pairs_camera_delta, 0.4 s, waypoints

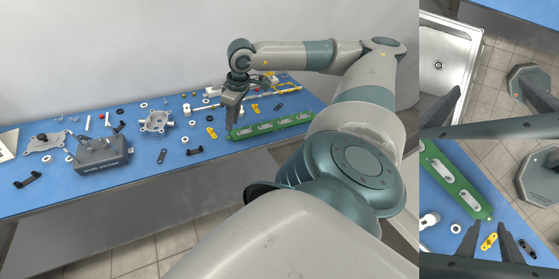R 85 -59 653, 0 65 76, -52 65 -55, 37. L -618 249 101, 0 65 76, 72 -53 45, 128. Base. Head -44 49. Camera 546, 0 -65 -76

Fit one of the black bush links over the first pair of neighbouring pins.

R: position x=-101 y=+36 z=-31 rotation rx=-0.4 ry=-23.3 rz=-27.4 | L: position x=+0 y=+0 z=+0 rotation rx=+0.1 ry=+0.0 rz=+0.0 | base forward=+0 left=+0 turn_left=+0.0 | head pan=+0.1 tilt=+0.0
